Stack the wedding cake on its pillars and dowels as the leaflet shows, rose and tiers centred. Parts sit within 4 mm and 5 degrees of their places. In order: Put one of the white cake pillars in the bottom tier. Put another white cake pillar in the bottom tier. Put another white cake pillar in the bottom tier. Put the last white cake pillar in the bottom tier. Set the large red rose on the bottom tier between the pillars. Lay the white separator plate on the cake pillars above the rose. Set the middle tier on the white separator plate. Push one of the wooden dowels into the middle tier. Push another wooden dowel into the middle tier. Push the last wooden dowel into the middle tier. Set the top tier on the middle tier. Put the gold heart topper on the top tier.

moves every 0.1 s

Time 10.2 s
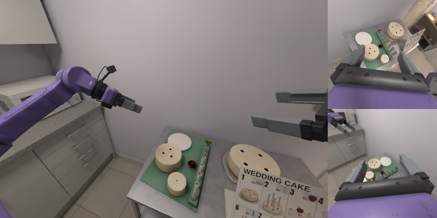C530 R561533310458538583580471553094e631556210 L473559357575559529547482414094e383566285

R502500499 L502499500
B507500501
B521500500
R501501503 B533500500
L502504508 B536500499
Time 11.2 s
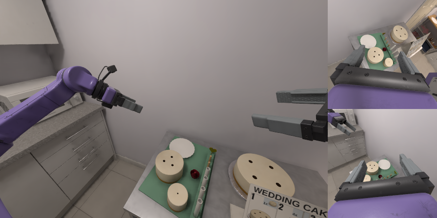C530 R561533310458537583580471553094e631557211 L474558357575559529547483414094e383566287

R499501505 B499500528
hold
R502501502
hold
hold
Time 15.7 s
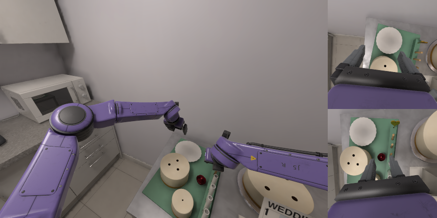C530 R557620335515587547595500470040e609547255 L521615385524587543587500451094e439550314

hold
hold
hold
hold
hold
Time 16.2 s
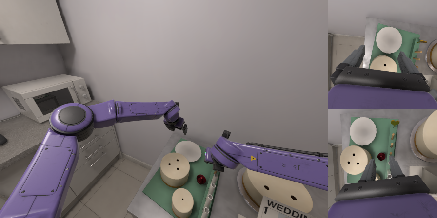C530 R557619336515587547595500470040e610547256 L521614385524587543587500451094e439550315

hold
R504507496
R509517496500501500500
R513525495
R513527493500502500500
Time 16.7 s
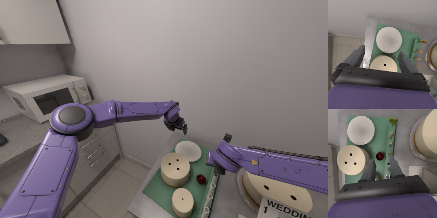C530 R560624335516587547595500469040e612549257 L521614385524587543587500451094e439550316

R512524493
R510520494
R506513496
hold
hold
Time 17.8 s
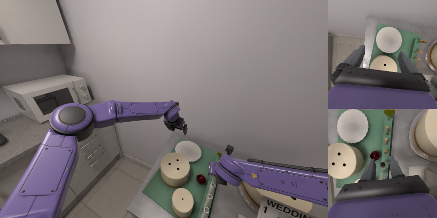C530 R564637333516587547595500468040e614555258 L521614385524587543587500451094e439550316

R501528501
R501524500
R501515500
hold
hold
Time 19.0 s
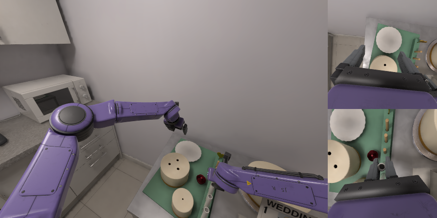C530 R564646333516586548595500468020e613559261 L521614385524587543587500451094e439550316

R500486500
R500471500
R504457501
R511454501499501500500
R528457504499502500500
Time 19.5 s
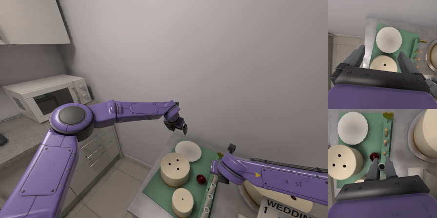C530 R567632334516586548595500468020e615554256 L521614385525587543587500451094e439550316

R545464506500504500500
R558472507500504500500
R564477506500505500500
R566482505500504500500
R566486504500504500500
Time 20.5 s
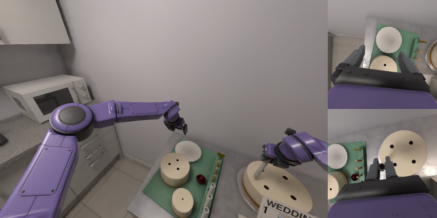C530 R621617338521587545590500456020e628557233 L521614385524587543587500451094e439550316

R567491503500504500500
R567491503500505500500
R567492503500505500500
R566497503500505499500
R562504502501504499500
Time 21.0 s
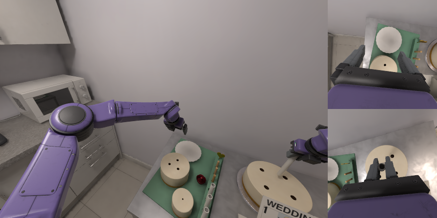C530 R651614340524587543587501450020e629559232 L521614385524587543587500451094e439550316

R548513502501503499500
R532520501
R516520501
R505515501
hold
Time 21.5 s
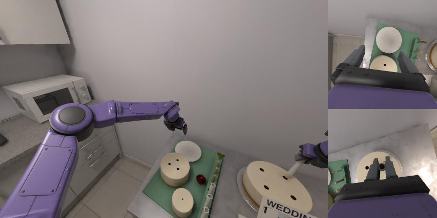C530 R662621340525586543586500449020e630563235 L521614385524587543587500451094e439550316

R499503500
hold
hold
R499504501
R499508502499501499500
R499512502
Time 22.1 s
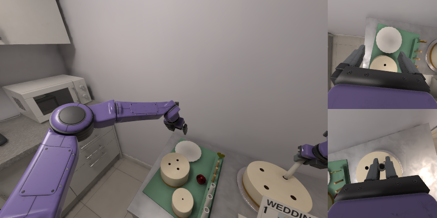C530 R662622341526586543586500449020e630564236 L521614385524587543587500451094e439550316

R500516501
R500523500
R500530500
R500536499
R500538500
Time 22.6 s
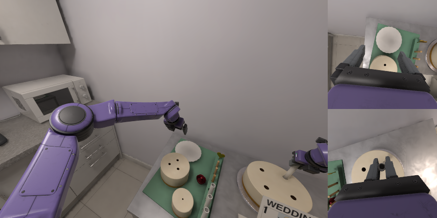C530 R662633341527587542585499448020e630567238 L521614385524587543587500451094e439550316

R500535500
R499529500
R499518499
hold
hold
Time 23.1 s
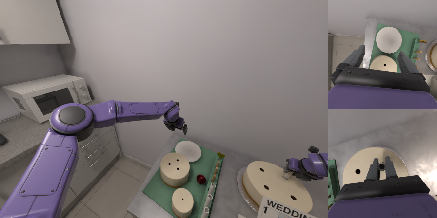C530 R662645341527586542585499448020e630571239 L521614385524587543587500451094e439550316

R500500500
hold
R500500500500499500520
hold
hold
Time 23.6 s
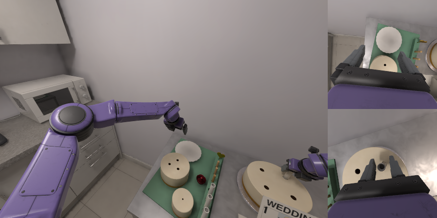C530 R662645341526586543586499449040e630571239 L521614385524587543587500451094e439550316

hold
R500497500
R500486500
R499472500
R495459499
R487454497
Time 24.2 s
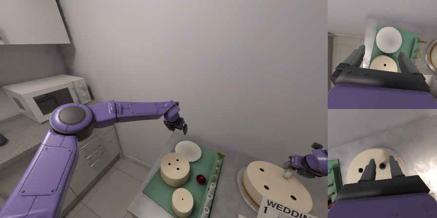C530 R661637341526586543586499449040e630568237 L521614385524587543587500451094e439550316

R471459494500499500500
R455467491500498500500
R442479489499496500500
R436488489499496500500
R433495489499496501500
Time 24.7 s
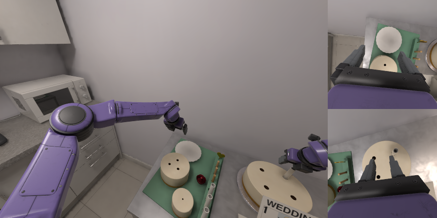C530 R642623337525586544588499452040e631562230 L521614385524587543587500451094e439550316

R432498489500496501500
R432499489500496501500
R433499488500496501500
R433498488499496500500
R432498489499496500500
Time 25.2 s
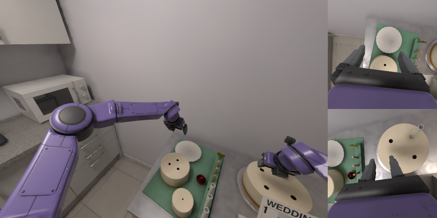C530 R613622332522586545590499457040e629558230 L521614385524587543587500451094e439550316

R432498489499496500500
R433498489500496501500
R433499489500496501500
R433499489500496501500
R434502489
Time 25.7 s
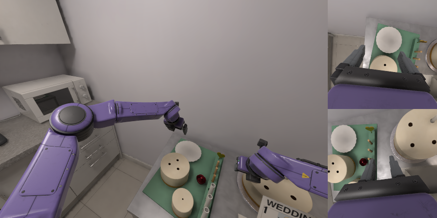C530 R584622327520586546593499462040e624551239 L521614385524587543587500451094e439550316

R435505490500496501500
R439513491500496501500
R445519491500496501500
R461524494
R477524496
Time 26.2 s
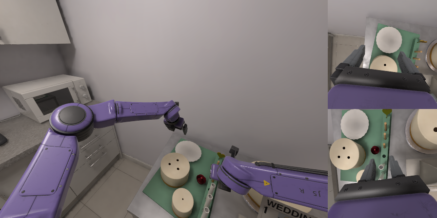C530 R559627323517586547594500466040e614548253 L521614385524587543587500451094e439550316

R491518498
hold
R500502499500499500500
R500500500
hold
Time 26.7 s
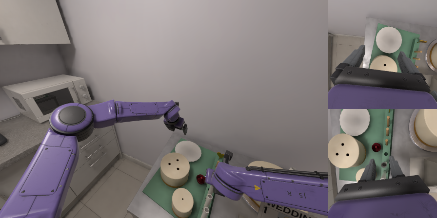C530 R557632323517587547594500467040e612550256 L521614385524587543587500451094e439550316

hold
hold
R500509500
R500519499
R500528499
R501530499
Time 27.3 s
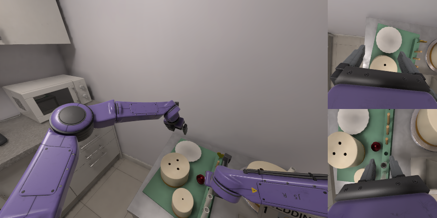C530 R557637323517587547594500467040e612552258 L521614385524587543587500451094e439550316

R501528499
R500524499
R500515499
hold
hold
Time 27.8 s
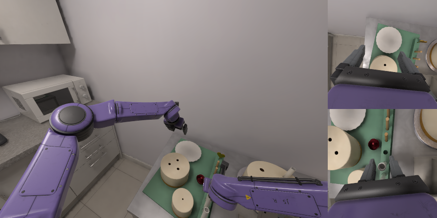C530 R557646322517587547594500467040e611556261 L521614385524587543587500451094e439550316

R500500500
hold
R500500500500500501460
hold
hold
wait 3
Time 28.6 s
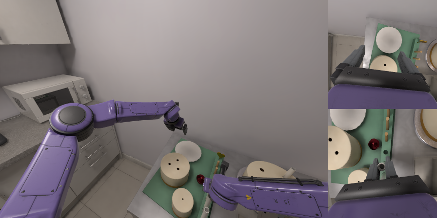C530 R557646322516587547594501467020e612557261 L521614385524587543587500451094e439550316

R500486500
R501471500
R504456501
R510452503
R526456508500501499500
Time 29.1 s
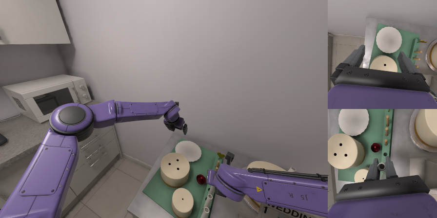C530 R559632323516587547595501467020e614551256 L521614385525587543587500451094e439550316

R543465514500502499500
R556475518499503500500
R562480520500503500500
R563483521500503500500
R563483521
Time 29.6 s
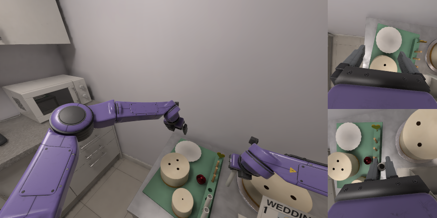C530 R583621331517587546593501464020e622551242 L521614385524587543587500451094e439550316

R563484520500502499500
R563484521500502499500
R563487521500503499500
R563490521
R563494521500503500500
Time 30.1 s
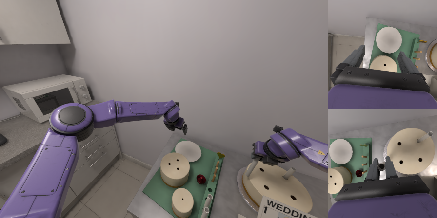C530 R611615341519587545592500461020e626554237 L521614385524587543587500451094e439550316

R562496522
R561499523501503499500
R559502522
R548509518501502499500
R534514512
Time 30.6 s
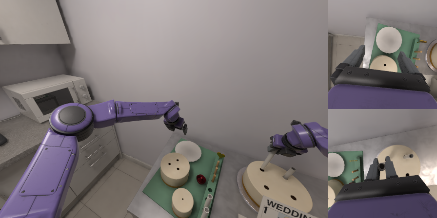C530 R636616350521587545591500458020e626558241 L521614385524587543587500451094e439550316

R518515507
R506511503
R500506501
hold
hold
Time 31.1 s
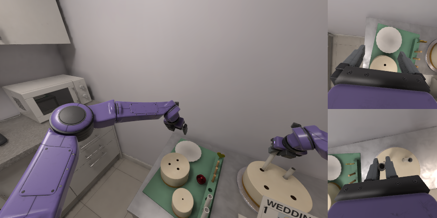C530 R639620351521587545591500458020e626561243 L521614385524587543587500451094e439550316

hold
R500505501
R499509501500500501500
R499513501
R500515501
R500522500
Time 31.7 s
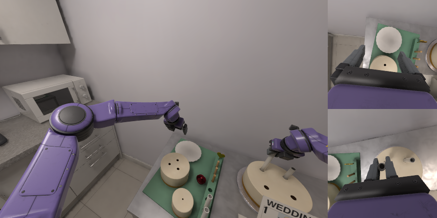C530 R639624352521587545591500458020e626562244 L521614385524587543587500451094e439550316

R500530500
R500537500
R500540500
R500537499
R499532499
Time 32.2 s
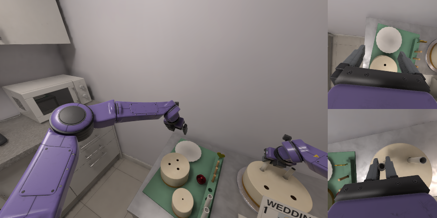C530 R639640352521587545591500458020e626568246 L521614385524587543587500451094e439550316

R499520499
hold
R500502500
hold
hold
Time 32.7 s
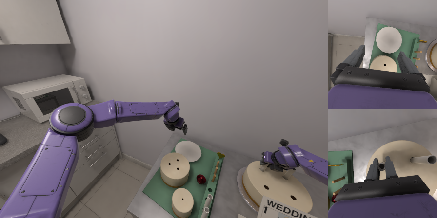C530 R639645352521587545591500458020e626570247 L521614385524587543587500451094e439550316

R500500500500500500520
hold
hold
hold
R500497500
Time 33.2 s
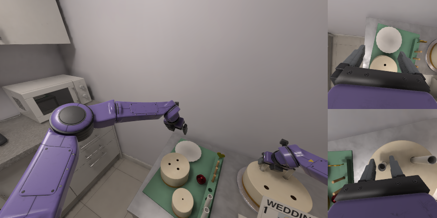C530 R639645352521587545591500458040e626570247 L521614385524587543587500451094e439550316

R500485500
R499471499
R493459497500501500500
R485455494
R469462487500503500500
